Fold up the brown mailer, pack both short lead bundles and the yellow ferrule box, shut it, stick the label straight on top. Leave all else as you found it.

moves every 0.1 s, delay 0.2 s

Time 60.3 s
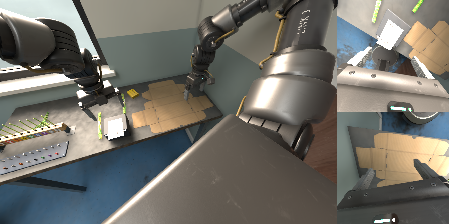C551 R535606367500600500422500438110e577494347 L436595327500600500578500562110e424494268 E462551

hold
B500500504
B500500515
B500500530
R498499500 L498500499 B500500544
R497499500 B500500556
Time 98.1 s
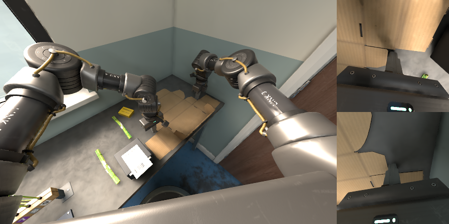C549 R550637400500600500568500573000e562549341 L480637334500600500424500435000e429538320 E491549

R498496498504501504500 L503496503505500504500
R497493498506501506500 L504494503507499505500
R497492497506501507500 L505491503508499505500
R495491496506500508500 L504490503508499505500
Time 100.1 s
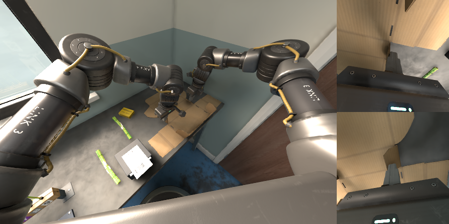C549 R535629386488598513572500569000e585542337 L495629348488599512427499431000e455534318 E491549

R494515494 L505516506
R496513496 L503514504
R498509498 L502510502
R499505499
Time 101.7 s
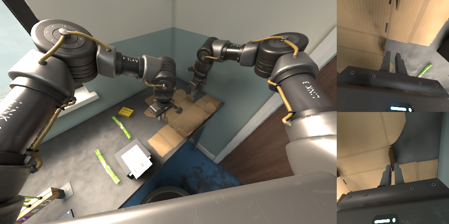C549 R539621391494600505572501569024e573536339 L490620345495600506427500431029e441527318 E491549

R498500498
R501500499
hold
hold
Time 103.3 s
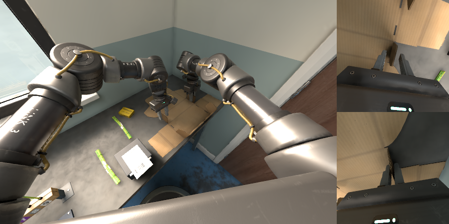C549 R540634392511599488573500568010e544551338 L493628351512598487427500431036e442538320 E491549

R499499500500500500490
hold
hold
R500500500
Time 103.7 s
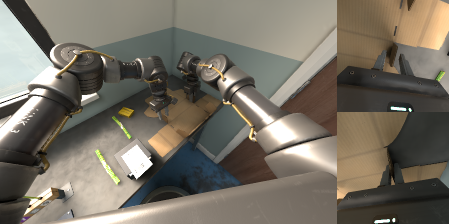C549 R540634392511599488573500568003e544551338 L493628351512599487427500431036e442538320 E491549

L499500500500500500497
R497500502503500503500 L497500502
R493500505507500506500 L494500505
R486499511511500511500 L490499509500500500497
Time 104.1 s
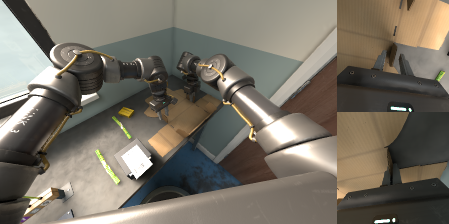C549 R540634392511599489573500569003e546551339 L493628351512599487427500431034e442538320 E491549

R481498517514500514500 L485498513499500500496
R476496521515500515500 L480498516
R475496522515500515500 L478499518
R474496521516500515500 L477499519
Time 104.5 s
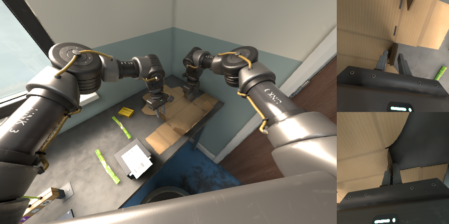C549 R533634397495600505572500569003e563546340 L487627356512598486427499431029e440538320 E491549

R475497521516501515500 L477499518501500500497
R477498519516500516500 L479500517
R479499518516500516500 L481500516
R484499514516500515500 L485501512
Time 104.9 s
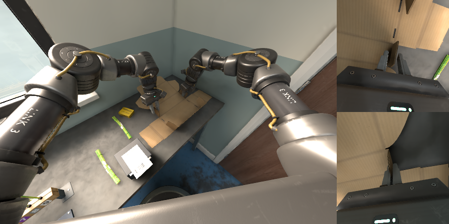C549 R524632405477594525573500569003e575549340 L478627363512598487427500431026e439538320 E491549

R488499509514500514500 L490500508
R494500504510500510500 L494501504
R498501501 L498500502500500500497
L500500500500500500497
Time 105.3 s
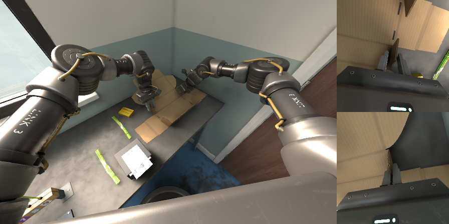C549 R519631409462583541573500569003e586554338 L474627367512599487427500431026e440539320 E491549

hold
hold
hold
hold
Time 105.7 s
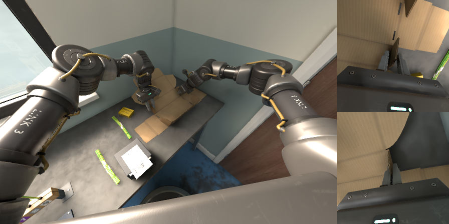C549 R519631409461582541573500569003e587555338 L474627367512599487427500431023e440539320 E491549

L501502498491499493492
L503503498484498486477
L503502499487499487500
hold
hold
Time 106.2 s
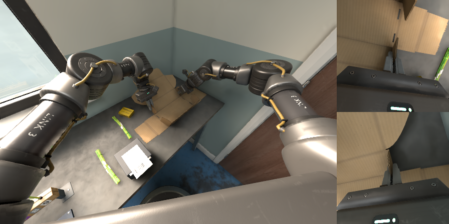C549 R519631409461583541572500569003e586554337 L475628366524593474428499430003e445546320 E491549

R500501501
R498501503502500502500 L498500502500500501500
R496501506502501503500 L496500504501500501500
R495501507503501503500 L495500505502500502500
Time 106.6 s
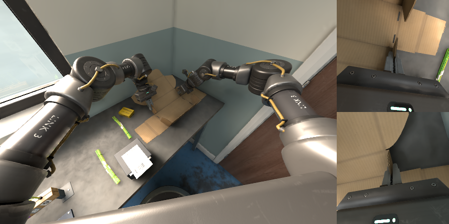C549 R519631409461582541572500569003e586555338 L475628367525593473428500430002e445546321 E491549

R495501507504500504500 L495501504502500503500
R497501505505500504500 L497502502503500504500
R498501503505500505528 L499502500504500504500
R499502502504501504500
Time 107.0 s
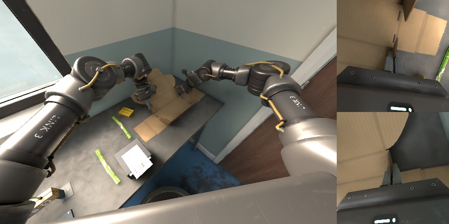C549 R517631411458580544572500569003e587556338 L473628368523594476428500430002e445545321 E491549

L499503501501500502500
hold
L500502500
hold
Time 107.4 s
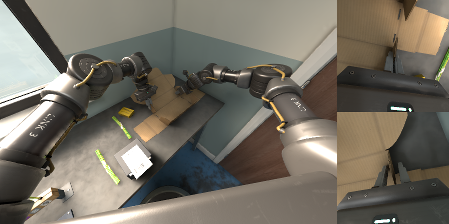C549 R517631411456577546573500569031e589558336 L473628368521595478428500430003e444544320 E491549

R502497498
R510484490 L501502499503501503500
R518469481499502501511 L502502498505501506500
R524462477495512502500 L503502496509500509500
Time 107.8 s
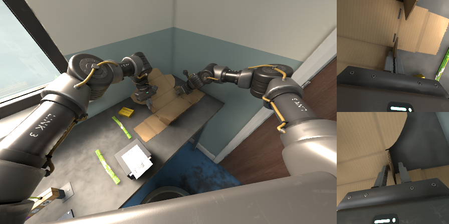C549 R518630410456577546573500569031e592557336 L473628368520596479428500430003e444544320 E491549

R523467478489521502519 L505502495511500511500
R517478484486525502500 L505502495512501513500
R511488489486525502511 L505503495513501513500
R509494492486527503500e487488505 L506503495513501513500
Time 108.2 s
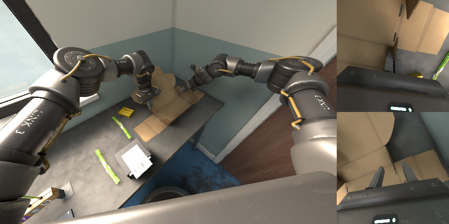C549 R527616402464581547586509549050e600548333 L474627367507600493429500430003e440539321 E491549

R509495493485529503512e483488506 L506504494513501513500
R509495492484531503500e481488506 L507505494512501512500
R509495491483532503512 L507506494512501512500
R509495491482533503500 L507507494511501512500
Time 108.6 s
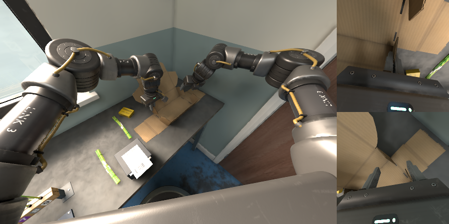C549 R530614398478589541598520510073e595544335 L476627366489599512428500430003e442535320 E491549

R508496491482533503509e478488505 L507508494511501512500
R507496491484531503500e479484504 L506509495511501512500
R507497492485528502508e481481502 L506511495511501512500
R506498493487524502500e483481501 L506512495511501511500
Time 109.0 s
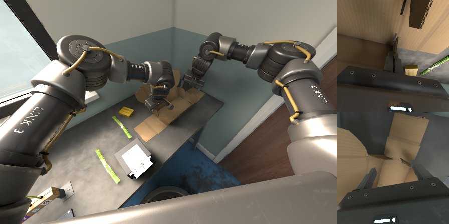C549 R534612394489596526590521462094e586539337 L477627364472591529428500430003e452534319 E491549

R505501494489521502508e487484500 L505512496510500510500
R507510493489521502500e492491500 L504511498505500506500
R509518491489520502500e496497500 L502510500501501502500
R507516493492513501500 L501509501499501500500
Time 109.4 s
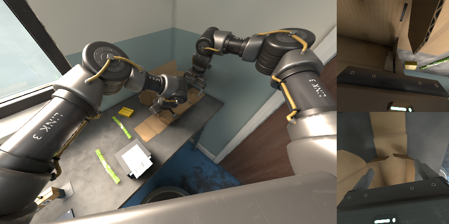C549 R536612391492599513573515433110e581533338 L479628363459581542429500430003e463537316 E491549

R502507498497505500500
hold
hold
hold
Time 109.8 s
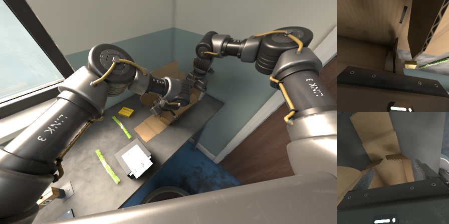C549 R538616389493599508564511424110e581533338 L479628363458580542429500430002e464537316 E491549

hold
hold
R500502503
R500503504
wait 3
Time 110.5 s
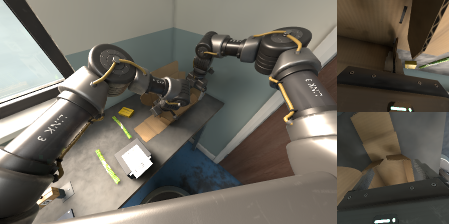C549 R538616389493599508564511424110e580534338 L479628362458580542429500430002e464537316 E491549

R501508499
R502514498499499501500
R498513502
R492507510
R489503512
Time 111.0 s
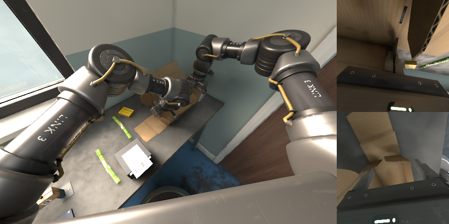C549 R538620389492599507564511424110e581536338 L479628362458580542429500430002e463537316 E491549

R490504510
R495507506 L500508501
R500511502 L500507501
R503513500 L501506501
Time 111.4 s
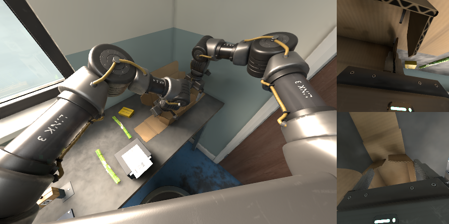C549 R535621392492599507565511424110e575537339 L479628362458580542428500430002e464537316 E491549

R504516498 L501504501498500499524
R504515498
L501500500
R503514498 L505486495495500496500e493482499
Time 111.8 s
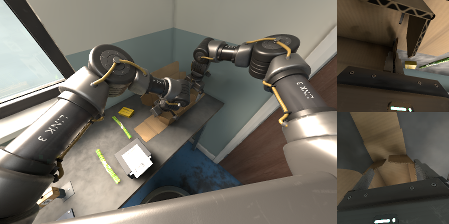C549 R535622392489599510564515425110e579538339 L480628363458580542428500430003e464537317 E491549

L508472488493500493506e488465497
L503470479491500491500e478459497
L494479470489500490487e468460497
L480493464488499489500e452472501
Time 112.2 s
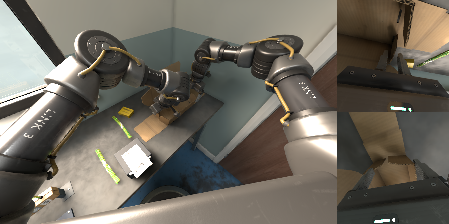C549 R535622392489599511564515425109e580539339 L481620357465586536428500430026e459527316 E491549

L470505459487499488495e437487505
L466518457485500486500e428501506
L467524459483502485494e426512504
L469529460483503485500e428521501
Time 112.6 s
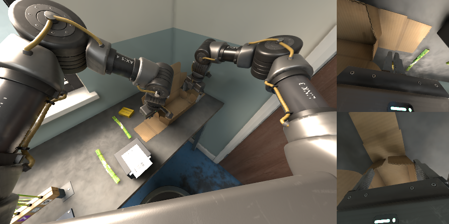C549 R536622392489599511564515425109e580538339 L472619341480596521428500430006e437520317 E491549

L471530463485503487500
L476528470489502491500
L483523479493501494500
L492514490
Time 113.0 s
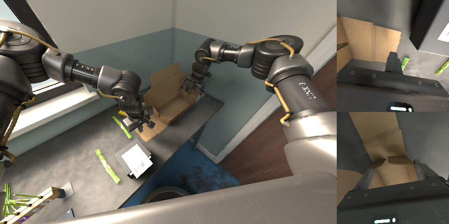C549 R536622392489599511564515425109e580538339 L461630325497600503426500433000e412528316 E491549

hold
hold
hold
hold
hold
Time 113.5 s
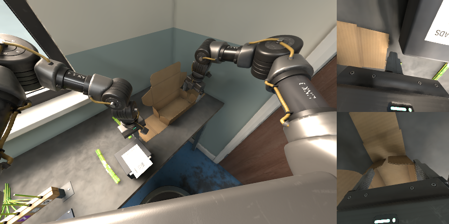C549 R536622392489599511564515425109e580538339 L459633322500600500426500433000e408531316 E491549

hold
L499502504
L499503505
hold
L500502503
hold
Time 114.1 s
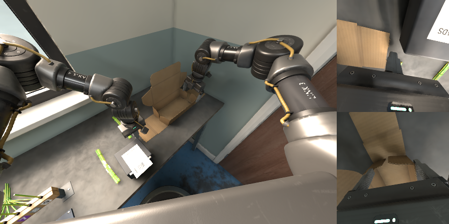C549 R536622392489599511564515425109e580538339 L458634323500600500426500433000e408532316 E491549

hold
L500508502499501500500
L501514502
L502513504
L503506505
L503502506
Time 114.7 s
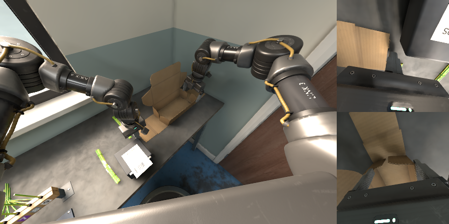C549 R536622392489599511564515425109e580538339 L459637323499600499425499434000e409535317 E491549

L503502506500500500500
L503498506503500503500
R500513500 L502493505507500506500
L503490505511500509500
